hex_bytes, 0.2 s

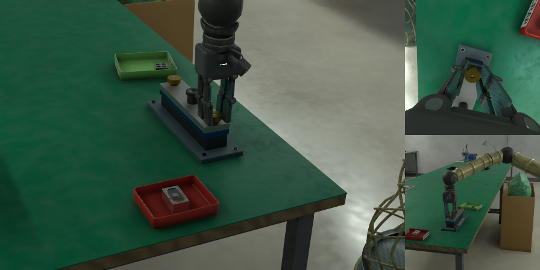R 51 624 1262, 0 100 0, -91 0 -41, 29. Base. Camera 716, 2 47 88, 100 -4 0

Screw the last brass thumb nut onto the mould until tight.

7FB80B8028008008009DD800800800
